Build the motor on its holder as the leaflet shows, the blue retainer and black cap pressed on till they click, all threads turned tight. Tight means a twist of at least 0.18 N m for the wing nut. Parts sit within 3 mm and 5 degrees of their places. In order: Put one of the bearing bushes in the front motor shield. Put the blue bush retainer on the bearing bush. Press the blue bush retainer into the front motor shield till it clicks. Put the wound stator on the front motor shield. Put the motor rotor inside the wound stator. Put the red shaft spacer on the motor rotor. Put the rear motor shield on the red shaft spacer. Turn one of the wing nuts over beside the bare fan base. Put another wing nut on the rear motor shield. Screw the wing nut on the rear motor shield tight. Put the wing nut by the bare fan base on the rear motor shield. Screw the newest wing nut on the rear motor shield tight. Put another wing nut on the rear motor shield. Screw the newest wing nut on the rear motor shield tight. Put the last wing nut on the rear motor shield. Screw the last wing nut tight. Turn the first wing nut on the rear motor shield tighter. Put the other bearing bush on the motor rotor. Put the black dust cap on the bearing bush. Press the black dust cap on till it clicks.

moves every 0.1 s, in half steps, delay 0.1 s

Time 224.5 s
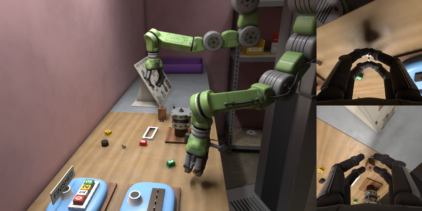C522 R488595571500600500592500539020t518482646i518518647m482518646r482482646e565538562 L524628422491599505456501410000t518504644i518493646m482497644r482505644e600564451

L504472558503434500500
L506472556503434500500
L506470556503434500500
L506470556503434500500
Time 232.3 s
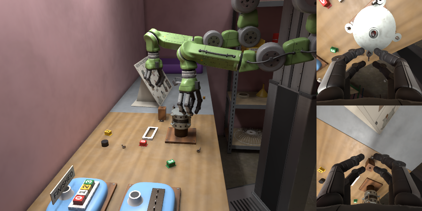C522 R488595571500600500592500539020t518482646i518518647m482518646r482482646e565537562 L528602489504599488570506571024t519519646i518480646m482483646r482518646e598542470

Lt500501500m500498500
Lr500502500
Lm500499500r500501500
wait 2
L501494498500452500500
L500492500502402501500
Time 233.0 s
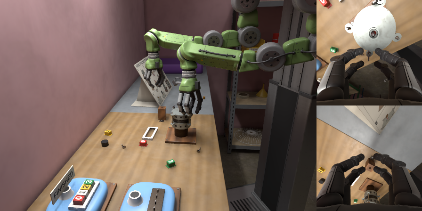C522 R488595571500600500592500539020t518482646i518518647m482518646r482482646e565537562 L528602489504599488570506571026t519520646i518479646m482479646r482521646e598542470

L499492502502378501500
L502498501501378498500
L502498504503378500500
L502498504502378501500
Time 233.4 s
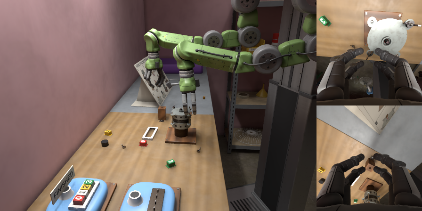C522 R488595571500600500592500539020t518482646i518518647m482518646r482482646e565537562 L528601489511599495500505600026t519520646i518479646m482479646r482521646e595545470

L502498501502378501500
L500498500502376501500
L499500502500378500500
L497500500500378500500
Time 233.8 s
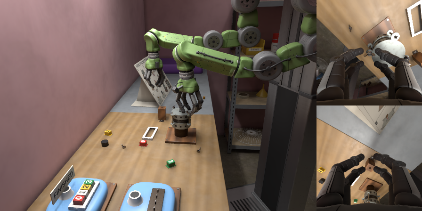C522 R488595571500600500592500539020t518482646i518518647m482518646r482482646e565537562 L527601490510599504430504572026t519520646i518479646m482479646r482521646e596551469

L497500500499378502500
L498500499500376503500
L498498499500376503500
L498498496500376500500
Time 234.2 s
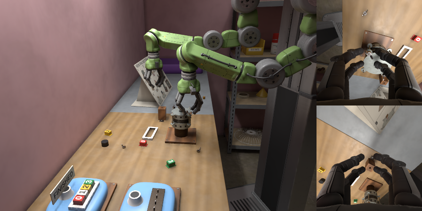C522 R488595571500600500592500539020t518482646i518518647m482518646r482482646e565537562 L526601491501599510402503481026t519520646i518479646m482479646r482521646e599558467

L498498496500378500500
L498500496500378500500
L501500496499376502500
L502500494497376500500
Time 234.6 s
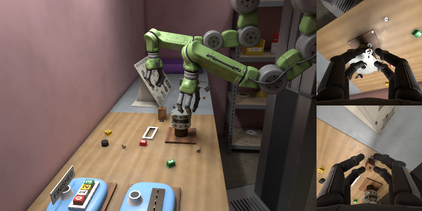C522 R488595571500600500592500539020t518482646i518518647m482518646r482482646e565537562 L525601490492599507453502412026t519520646i518479646m482479646r482521646e601563467

L504500495498378499500
L502498494500378500500
L504498495500376500500
L504498495498376499500
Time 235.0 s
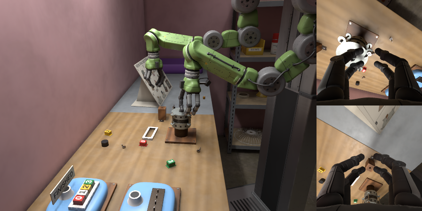C522 R488595571500600500592500539020t518482646i518518647m482518646r482482646e565537562 L525601489490599497538501408026t519520646i518479646m482479646r482521646e600566469

L505500497498378499500
L507500498500378500500
L507500498500378500500
L507498498500378500500t500498500i500501500m500502500r500498500
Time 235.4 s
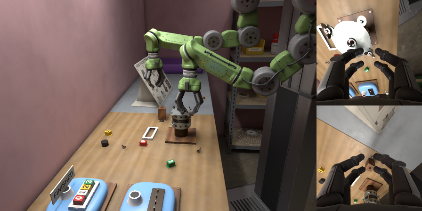C522 R488595571500600500592500539020t518482646i518518647m482518646r482482646e565537562 L526602488497599490596500472026t519520646i518479646m482479646r482521646e597566471

L508498496500378500500t500496500i500504500m500504500r500495500
L511498496500386500500t500496500
L508498496500426500500t500496500m500504500r500495500
Lt500496500i500504500m500504500r500495500
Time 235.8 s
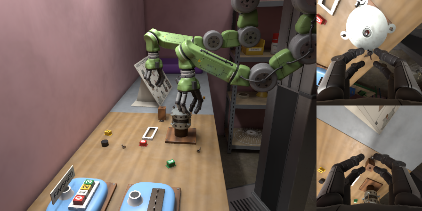C522 R488595571500600500592500539020t518482646i518518647m482518646r482482646e565537562 L527601488506599491584500555020t519517646i518482646m482482646r482517646e594561471

Lt500496500m500504500r500495500
Lt500496500i500504500m500504500r500495500
Lt500496500i500504500m500504500r500495500
Lt500496500m500504500r500495500
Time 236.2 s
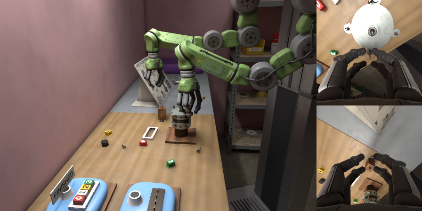C522 R488595571500600500592500539020t518482646i518518647m482518646r482482646e565537562 L528601488507599492576500565011t519512646i518485646m482486646r482512647e594561471

Lt500496500i500504500m500504500r500495500
Lt500496500i500504500m500504500r500495500
L503498500502504501500t500496500m500504500
L500500497502544501500t500501500i500504500m500505500
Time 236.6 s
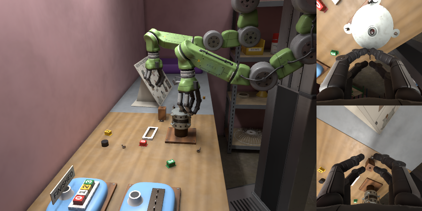C522 R488595571500600500592500539020t518482646i518518647m482518646r482482646e565537562 L528601488507599492576500565003t519508647i518490646m482491646r482506647e594561471

L498500496500590500500t500499499i500501500m500501499
L497500497500616500500t500484491i500523487m500523486r500476485
L496500499500622500500t500467478i500544466m500543465r500456463
L497498500500624500500t500459464i500553443m500552443r500448440
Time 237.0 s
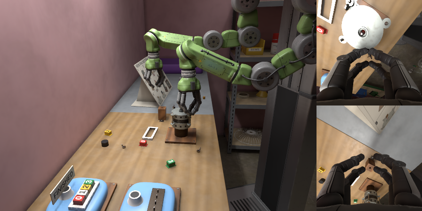C522 R488595571500600500592500539020t518482646i518518647m482518646r482482646e565537562 L526601487502599490598500518000t519505645i518490646m482493646r482505646e596561471

L496498502500624500500t499461465i500552445m500551445r500449442
L495498503500622500500m500550446
L496496505502622501500t499462467i500552446
L498496506502622501500
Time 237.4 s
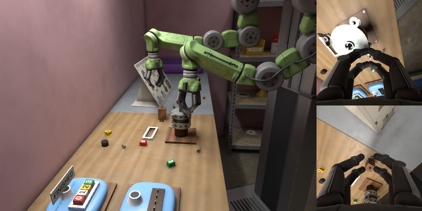C522 R488595571500600500592500539020t518482646i518518647m482518646r482482646e565537562 L525602488494599492576500435000t519503644i518492645m482495644r482504645e600561469

L498496506500624500500
L501496506500624500500
L502496507500622500500
L505496507500622500500
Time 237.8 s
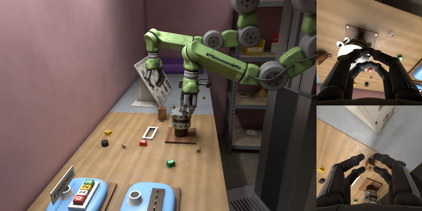C522 R488595571500600500592500539020t518482646i518518647m482518646r482482646e565537562 L524602489490600501497500400000t519503644i518492645m482495644r482504645e602560468

L506496505500622500500
L507496504500624500500
L509496502500624500500
L509496502500624500500
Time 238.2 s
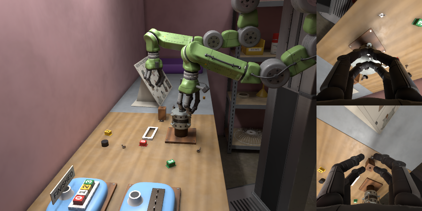C522 R488595571500600500592500539020t518482646i518518647m482518646r482482646e565537562 L525602491494599508421500439000t519503644i518492645m482495644r482504645e602557467

L510496500500622500500
L510496498500622500500
L508496496502624501500
L508496494500624503500
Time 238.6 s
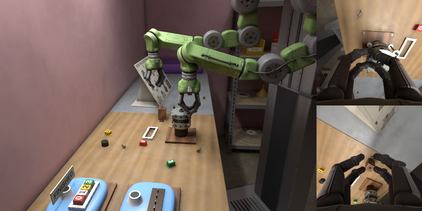C522 R488595571500600500592500539020t518482646i518518647m482518646r482482646e565537562 L527602491503599510402501522000t519503644i518492645m482495644r482504645e599552467

L508496494499622502500
L506498492499624502500
L505496491500624500500
L503496490500624500500
